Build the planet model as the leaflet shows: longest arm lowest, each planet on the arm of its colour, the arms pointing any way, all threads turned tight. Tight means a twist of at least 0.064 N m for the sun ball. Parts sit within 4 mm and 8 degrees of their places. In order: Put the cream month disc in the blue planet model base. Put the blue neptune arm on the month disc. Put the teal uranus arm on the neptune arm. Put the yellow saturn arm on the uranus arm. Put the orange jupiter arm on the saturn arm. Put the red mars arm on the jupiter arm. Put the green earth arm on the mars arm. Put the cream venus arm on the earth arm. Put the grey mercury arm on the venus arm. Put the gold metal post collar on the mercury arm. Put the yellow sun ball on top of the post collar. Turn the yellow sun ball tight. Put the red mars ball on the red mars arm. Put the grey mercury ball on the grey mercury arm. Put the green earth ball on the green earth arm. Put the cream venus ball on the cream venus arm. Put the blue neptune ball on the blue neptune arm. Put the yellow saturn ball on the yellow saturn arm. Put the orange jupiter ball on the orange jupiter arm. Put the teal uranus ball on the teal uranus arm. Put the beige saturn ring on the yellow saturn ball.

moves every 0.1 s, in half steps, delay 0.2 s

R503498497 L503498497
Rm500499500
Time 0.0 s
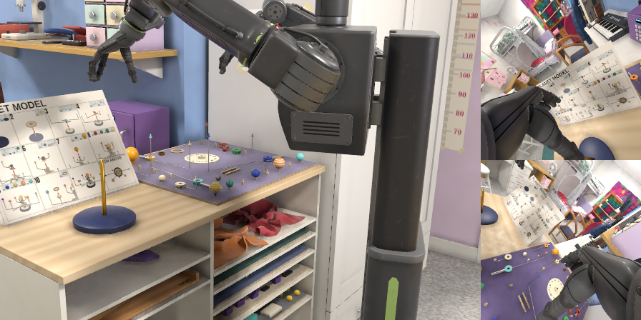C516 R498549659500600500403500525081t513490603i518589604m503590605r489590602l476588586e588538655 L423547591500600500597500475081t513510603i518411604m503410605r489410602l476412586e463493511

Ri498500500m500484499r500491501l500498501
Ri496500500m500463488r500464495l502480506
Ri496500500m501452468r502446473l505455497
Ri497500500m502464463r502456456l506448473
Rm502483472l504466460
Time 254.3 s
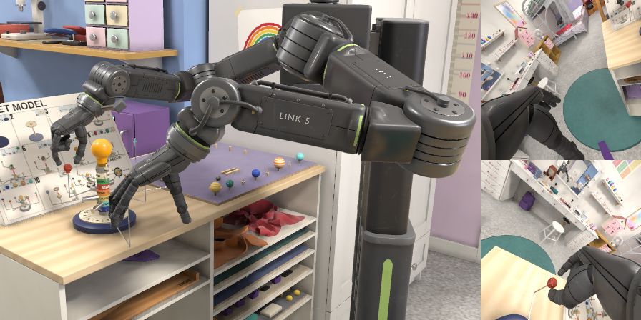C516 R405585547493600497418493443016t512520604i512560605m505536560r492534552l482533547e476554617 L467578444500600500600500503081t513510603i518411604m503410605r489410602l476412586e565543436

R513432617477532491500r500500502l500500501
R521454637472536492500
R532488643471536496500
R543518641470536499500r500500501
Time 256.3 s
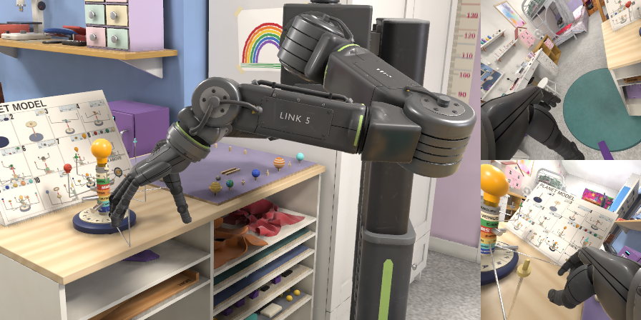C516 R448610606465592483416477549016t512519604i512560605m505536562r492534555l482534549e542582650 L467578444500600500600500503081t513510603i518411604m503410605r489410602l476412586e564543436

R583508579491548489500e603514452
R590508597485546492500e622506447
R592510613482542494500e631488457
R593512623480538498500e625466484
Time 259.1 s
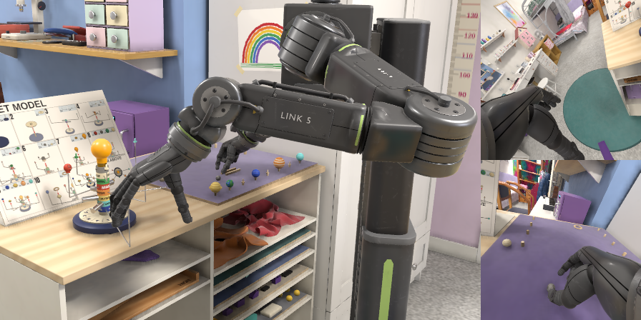C516 R486622652460590481456500590016t512519604i512560605m505536562r492534555l482534549e588571642 L468578444500600500600500503081t513510603i518411604m503410605r489410602l476412586e564543436

R497518500i500496500
Rt500503500i500495500
hold
Rt500503500i500495500
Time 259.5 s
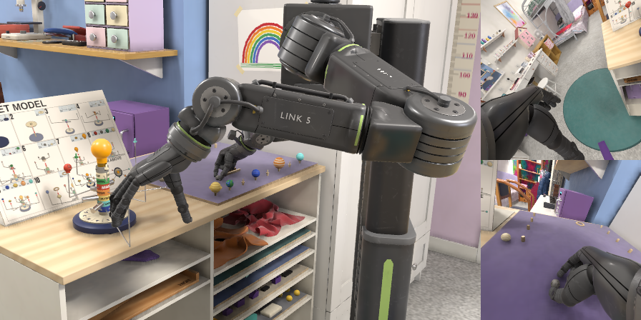C516 R484627653460590481456500590010t512523604i513556605m505536562r492534555l482533550e586573641 L467578444500600500600500503081t513510603i518411604m503410605r489410602l476412586e564543436

Ri501495500
Rt500503501i501494500
Rt500503501i501493500
Rt500502500i501492499
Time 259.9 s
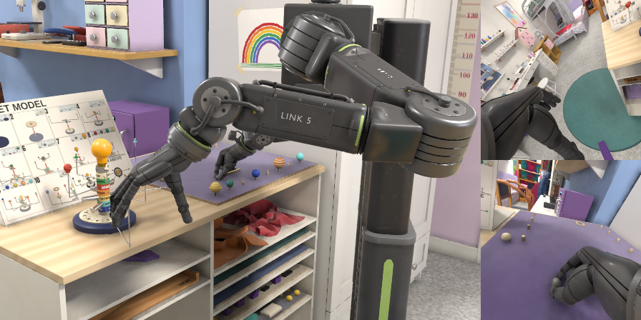C516 R484627653460590481456499590007t513525604i513553606m505536562r492534555l482533550e586573641 L468578444500600500600500503081t513510603i518411604m503410605r489410602l476412586e564543436

R500504500499500498500t500503499i501494498
Rt501508497i502490496m500500499r500500498l500500498
Rt501512496i502486494m500500497
Ri502487495r500500497
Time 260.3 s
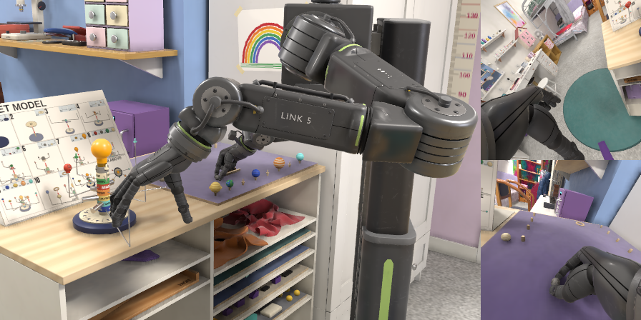C516 R484627653460590481456500590005t513526605i513550606m505536562r492534555l482533550e586573641 L468578444500600500600500503081t513510603i518411604m503410605r489410602l476412586e564543436

R498500501m500500497l501500498
Rm500500497r500500498
hold
Rm500500497r500500498l500500498
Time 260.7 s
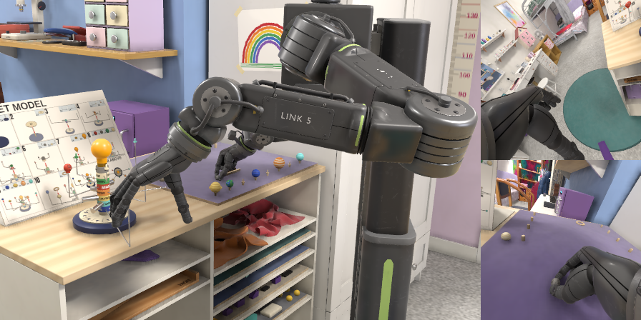C516 R484627653461590481456500590004t513527604i514549606m505536559r492534553l482533548e586573641 L468578444500600500600500503081t513510603i518411604m503410605r489410602l476412586e564543436

Rt501507498i501493498m500500499r500500499l500500499
Rt500501500i500499500m500500501r500500501l500500501
Rt500499500i500501500l500500501
Rt500498500i500501500r500500501
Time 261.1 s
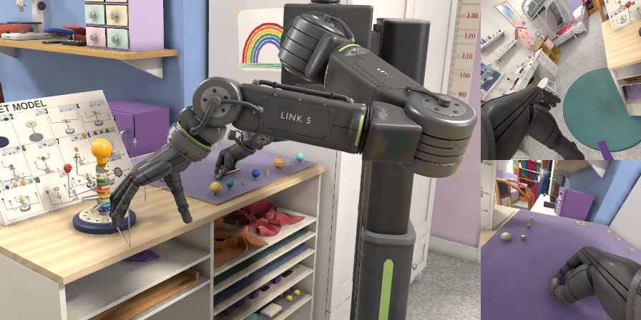C516 R484627653461590481457500590004t513526604i514549606m506536556r492534551l483533546e586573641 L468578444500600500600500503081t513510603i518411604m503410605r489410602l476412586e564543436

Rt500498500i500501500
Rt500497500i500502500
Rt500496500i499503499
Rt500496500
Rt500496500i500502500
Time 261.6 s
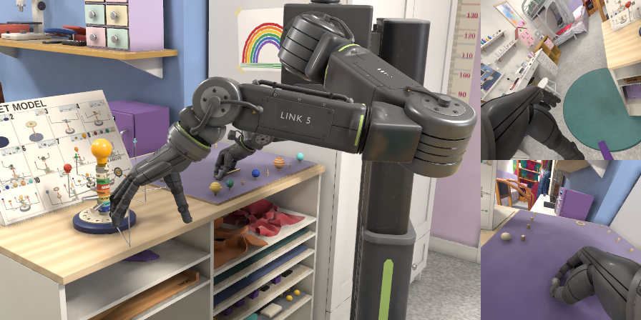C516 R484627653461590481457500590007t513524604i514552606m506536558r492534552l482533547e586573641 L467578444500600500600500503081t513510603i518411604m503410605r489410602l476412586e564543436

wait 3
R501500502t500501500
R504502502
R505502503t500505500i500494499m500500505r500500503l500500503
hold
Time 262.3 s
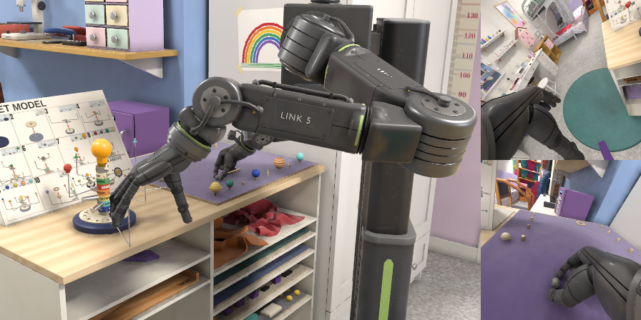C516 R484627653461590481457500590013t513520604i514555606m506536558r492534552l482533547e586573641 L467578444500600500600500503081t513510603i518411604m503410605r489410602l476412586e564543436

Rt499505500
R501502502t499505500i500496500
Rt499505500
Rt499506500i500500501
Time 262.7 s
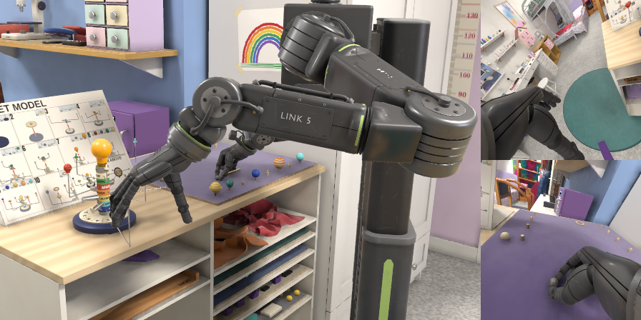C516 R485627653461590481457500590007t514523605i514549605m506536562r492534555l482533550e587573641 L468578444500600500600500503081t513510603i518411604m503410605r489410602l476412586e564543436

Rt499505499i500497499
Rt499509497i501492497m500500498r500500499l500500499
Rt500513495i502488495m500500497r500500497l501500498
hold
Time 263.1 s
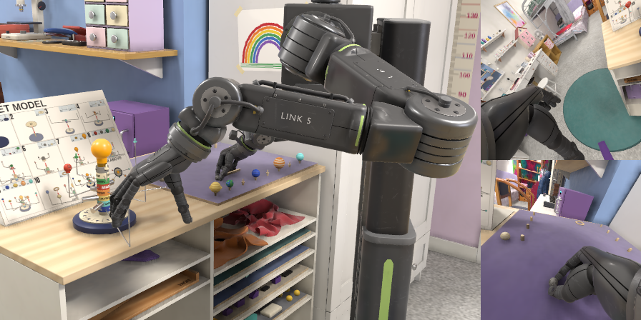C516 R485627653461590481457500590006t514525605i513549606m506536562r492534555l482533550e587573641 L468578444500600500600500503081t513510603i518411604m503410605r489410602l476412586e564543436

Rt500514496i502489496m500500497l501500498
Rt499512497i501491497m500500497r500500498l500500498
Rt499510497i501492497r500500498l500500498
Rt500511497i502490497m500500497r500500498l500500498
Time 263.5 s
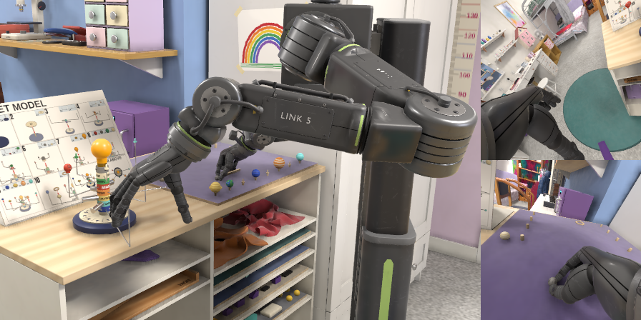C516 R485627653461590481457500590003t514526604i514547605m506537559r492534553l483533548e587573641 L468578444500600500600500503081t513510603i518411604m503410605r489410602l476412586e564543436

Rt500512496i502489495r500500498l500500498
Rm500500497r500500498
Rr500500498l500501498
Rt500511497i502491497m500500498r499501498
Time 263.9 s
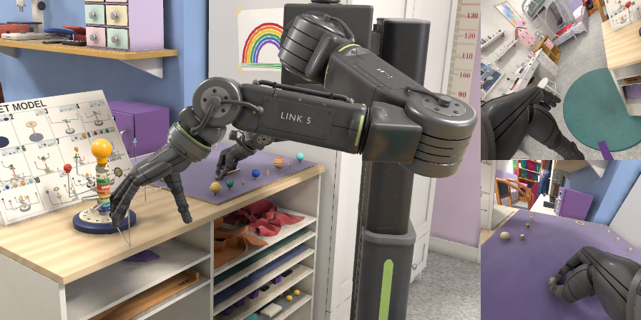C516 R485627653461590481457500590003t514526604i514547605m506537556r492534550l482533545e587573641 L468578444500600500600500503081t513510603i518411604m503410605r489410602l476412586e564543436

Rt500512496i502490496m500501498
Ri502489496l500501499
Rt500509497i501491497r500501499
R498494501t499507498i500494498
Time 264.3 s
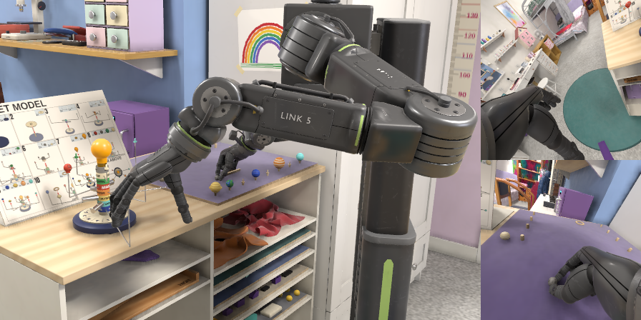C516 R485627653461590481457500590003t514526604i514547605m506537553r492534548l482534544e587573641 L468578444500600500600500503081t513510603i518411604m503410605r489410602l476412586e564543436

R497482500500498500500t499505499i500495499m500500501r500501501l500500501
R491468492500492500500m500499502
R480458480500484500500m500499503r500500502l500500502
R457454458500474500500i501494498
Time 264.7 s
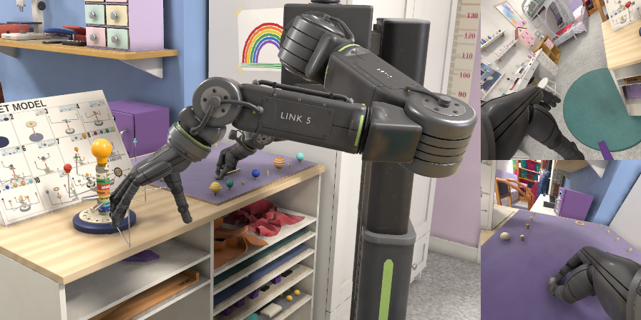C516 R485626653461590481456500590004t513526604i513548605m506538553r492535547l482535543e587573642 L467578444500600500600500503081t513510603i518411604m503410605r489410602l476412586e564543436

R436452436500464500500e444496555
R419454419500458500500t501507498i501493497e423504557
R410454411500454500500t501509498i501493497e406510556
R407452408498454501500t502510498i502492497m500501499r500500499l500500499e394514548
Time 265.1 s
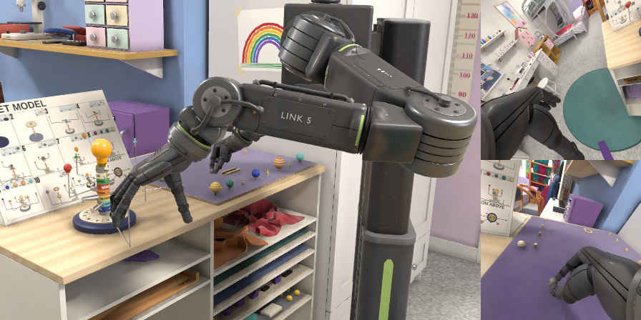C516 R479619647463590476446500584004t513526605i513547605m506537555r492535549l482535545e583571647 L468578444500600500600500503081t513510603i518411604m503410605r489410602l476412586e564543436

R407450408498452501500t502511497i502491497m500501498r500501498
R407446408498452501500t502512496i502489496l500500498
R408444410498452501500t500508497m500500498
R407442408498452501500t499496501i499505502m500499504r500499503l501499502
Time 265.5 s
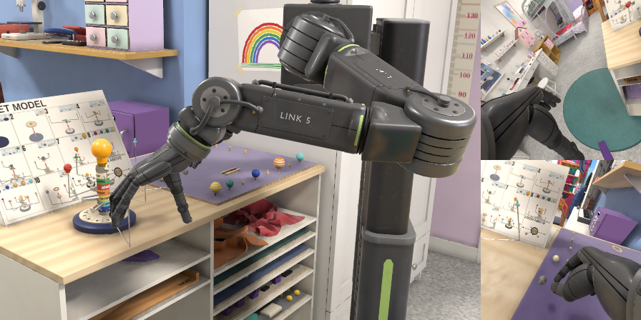C516 R464612632470590468427500568000t514532603i515542603m506538555r492535549l481535544e567574655 L467578444500600500600500503081t513510603i518411604m503410605r489410602l476412586e564543436

R429456429498464501500t499500502i499501502m499499509r500498508l501498507
R458472457500478500500
Rt499503501i500497500
Rt499505500
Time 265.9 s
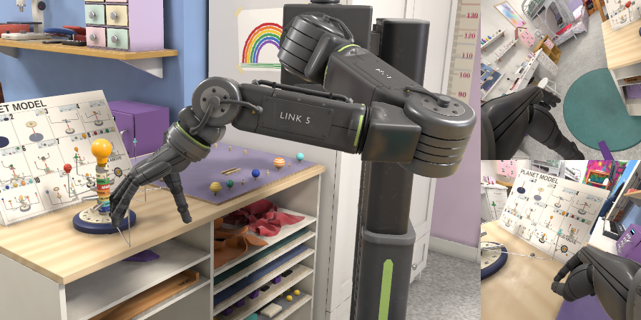C516 R450604618479590462412500548000t513531604i514545605m506537557r492535551l482533546e547576657 L467578444500600500600500503081t513510603i518411604m503410605r489410602l476412586e564543436

Rt500506498i501494498
Rt501510496i502490496m500500498r500500498l500500498
Rt501505498i501495498m501500497
Rt501505498i501495498r500500497
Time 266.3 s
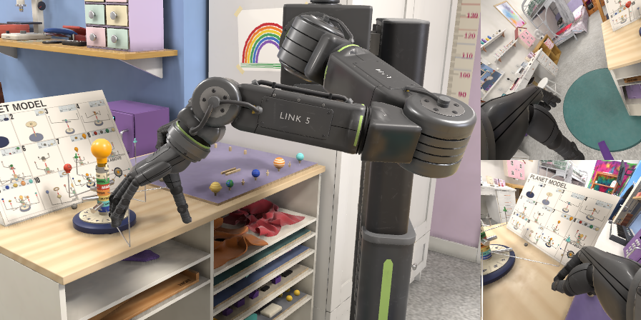C516 R448602615481590461410500544000t512534605i514543605m505537562r492534555l482533550e544577657 L467578444500600500600500503081t513510603i518411604m503410605r489410602l476412586e564543436

Rm500500497l501501498
R503492500502498499500t500504499i500497499
R500478500504496499500t500497500i499504501m500500501r500500501l501500500
R496460498507488496500t500489500i499513501m500500503r500500502l500500501
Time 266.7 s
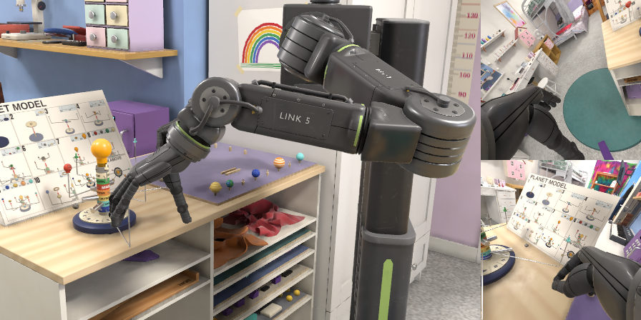C516 R448602615481590461410500544000t512534604i514543605m506537559r492534553l482533548e544577657 L467578444500600500600500503081t513510603i518411604m503410605r489410602l476412586e564543436

R489444493515480496500t500486500i499516500m500500504l500500502
R481438487520470493500r500500502e426456533
R472444482526464491500e412442538
R465456480529462491500l500500501e406434535
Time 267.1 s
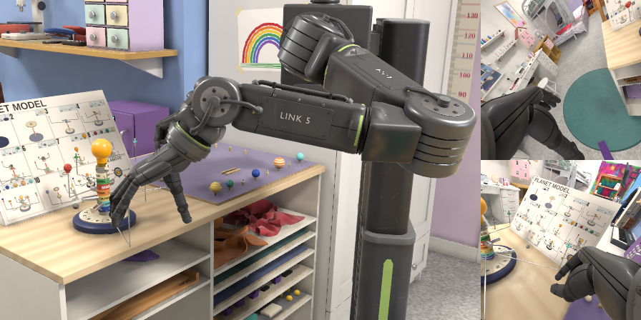C516 R447597615484592464408500539006t512526604i513552606m505537561r492534554l482533548e540575659 L467578444500600500600500503081t513510603i518411604m503410605r489410602l476412586e564543436

R458470478530462493500e406436522
R451482476530462496500e407442510
R443492472530460496500e407448498
R434500472531460497500e406452488
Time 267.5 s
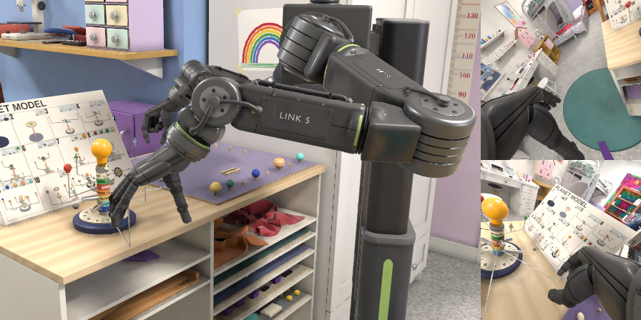C516 R442590612495597476402499520016t512520604i513559605m505537562r492534555l482533550e526565664 L467578444500600500600500503081t513510603i518411604m503410605r489410602l476412586e564543436

R427506470531462500500e408456478
R425510469531462503500e415470467
R425514469532462504500e424482459
R427518472531460505500
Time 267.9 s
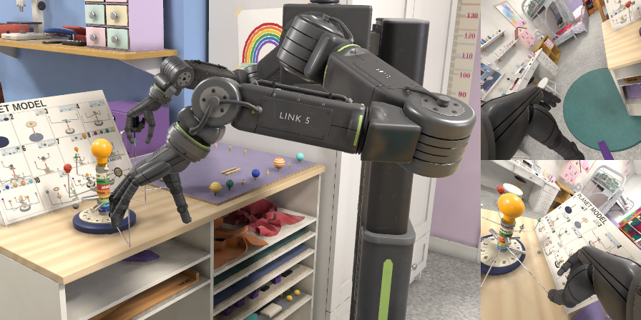C516 R432589608501600493400500498016t512520604i513559605m505537562r492534555l482533550e510558663 L467578444500600500600500503081t513510603i518411604m503410605r489410602l476412586e564543436

R430520476531460508500
R434520480529460512500
R436518483527460514500
R439516486526460515500e469502463
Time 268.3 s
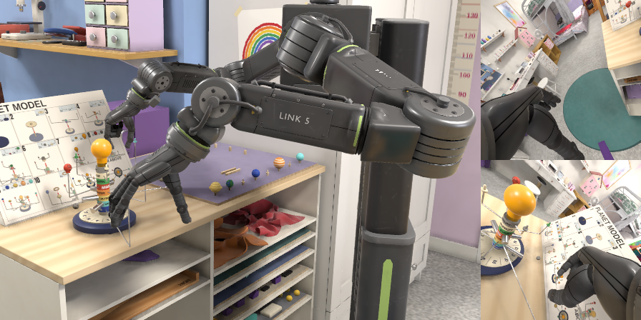C516 R418593604497599513404501473016t512520604i513559605m505537562r492534555l482533550e497555655 L467578444500600500600500503081t513510603i518411604m503410605r489410602l476412586e564543436

R438514489526460515500e470502465
R438512489525460518500
R437512490524458519500
R437510490524458519500
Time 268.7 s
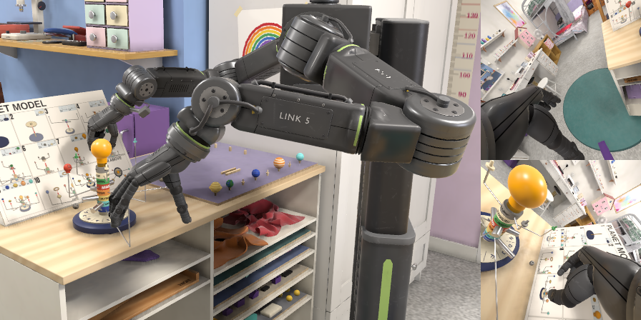C516 R409595602488596524411500455016t512520604i513559605m505537562r492534555l482533550e493555650 L467578444500600500600500504081t513510603i518411604m503410605r489410602l476412586e565543436

R438510492521458519500
R445514491521462519500
R457522489517466517500
R471532488513472515500
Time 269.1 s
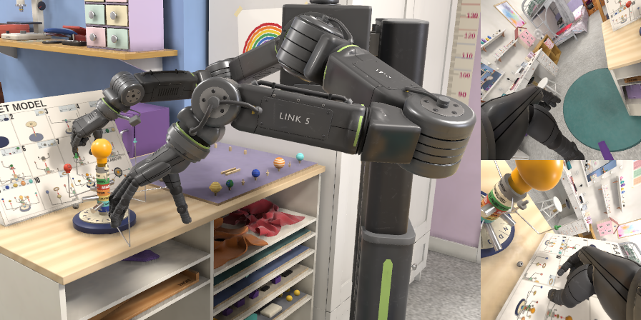C516 R398597601472590533424500436016t512519604i513559605m505537562r492534555l482533550e488553645 L467578444500600500600500504081t513510603i518411604m503410605r489410602l476412586e565543436

R486542486509482511500
R497550484505490506500
R506554482
R510558484500498503500
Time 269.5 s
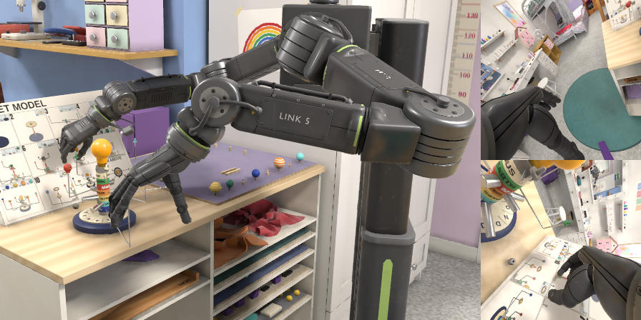C516 R391601599460585535435500424016t512519604i513559605m505537562r492534555l482533550e485554641 L467578444500600500600500503081t513510603i518411604m503410605r489410602l476412586e565543436

R510556484
R511558485
R511556485
R511554485500500500500
